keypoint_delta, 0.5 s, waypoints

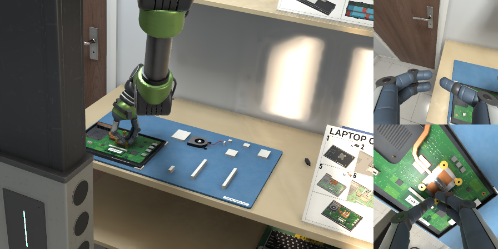R -146 955 1642, 5 100 2, 89 -5 45, 2, tips 0 -11 145, 12 7 146, -12 9 146. L -410 702 1785, 16 68 71, 97 2 -24, 12, tips 0 15 129, 12 -14 130, -12 -14 131. Base. Camera 1854, 3 47 88, 100 -7 0

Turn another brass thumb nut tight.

R500500505503500507498500481t500504499i500497499m500497499 Lt500499500i500500500m500501500 B500500500
